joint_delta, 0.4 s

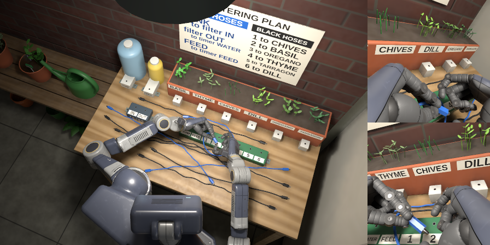R joints -8 23 -25 96 23 -59 49, 498 124 960, -3 76 -65, 100 6 1, 26, tips 16 18 107, 17 75 108, 6 44 74, -10 41 66, -22 40 59. L joints 78 60 -94 99 105 -38 20, 498 160 981, -2 -86 -51, -100 1 2, 0, tips 16 -42 124, 25 -48 125, 7 -52 126, -10 -42 57, -22 -42 52. Torso joints 590. Base. Camera -24 -114 2372, 33 27 -91, 61 -79 -2

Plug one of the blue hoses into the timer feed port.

R498451476589413467484499t500500500i500500500m500500499r500500499l501500501 L487605457542392555680500t500493498i497505499m499506497r500500500l501501499 T501 B500500500
